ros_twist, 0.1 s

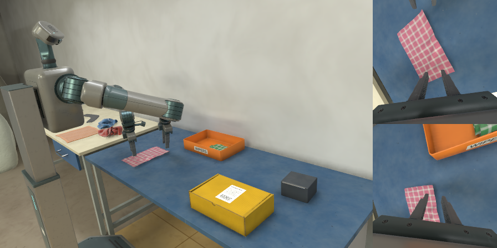R 602 -95 84, 8 29 -95, -34 -89 -30, 42. L 406 -20 82, 14 27 -95, -34 -89 -30, 42. Base. Camera -361 -1502 751, 60 74 -31, 75 -66 -11

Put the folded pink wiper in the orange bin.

right_twist: {linear: {x: -0.044, y: -0.006, z: 0.005}, angular: {x: -0.16, y: 0.12, z: -0.59}}
right_gripper: {position: 0.044}
left_twist: {linear: {x: 0.044, y: 0.088, z: 0.006}, angular: {x: -0.18, y: 0.01, z: -0.65}}
left_gripper: {position: 0.043}
cmd_vel: {linear: {x: 0.000, y: 0.000}, angular: {z: 0.00}}
